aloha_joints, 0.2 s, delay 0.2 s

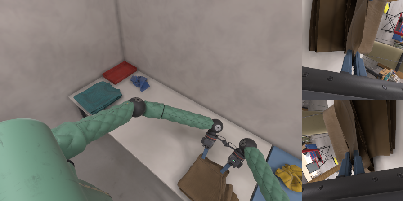R joints 59 42 -77 80 102 -105 -47, 719 -271 124, -66 17 -73, 74 1 -67, 7. L joints 67 9 -89 67 110 -92 -31, 722 -144 128, -66 -17 -73, -74 0 67, 6. Torso joints 863. Base. Camera 169 -190 1124, 51 45 -73, 66 -75 0
[1.169, 0.165, -1.555, 1.165, 1.925, -1.606, -0.537, 0.05, 1.030, 0.730, -1.339, 1.404, 1.786, -1.829, -0.829, 0.06, 0.863, 0.000, 0.000, 0.000]

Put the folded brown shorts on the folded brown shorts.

[1.147, 0.133, -1.558, 1.077, 1.938, -1.629, -0.589, 0.05, 1.034, 0.697, -1.371, 1.332, 1.792, -1.831, -0.863, 0.07, 0.863, 0.000, 0.000, 0.000]
